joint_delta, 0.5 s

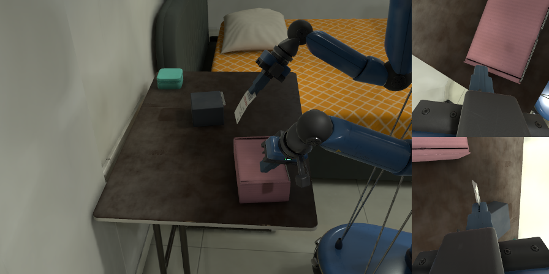R joints 21 -12 131 19 -83 -104, 466 -286 174, 65 9 -76, 76 -8 64, 0. L joints -9 4 109 27 -88 -77, 516 46 137, 32 -50 -81, -94 -7 -32, 0. Torso joints 668. Camera 763 883 828, -10 -82 -57, -99 15 -4

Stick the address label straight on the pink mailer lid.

R156419486233714822499
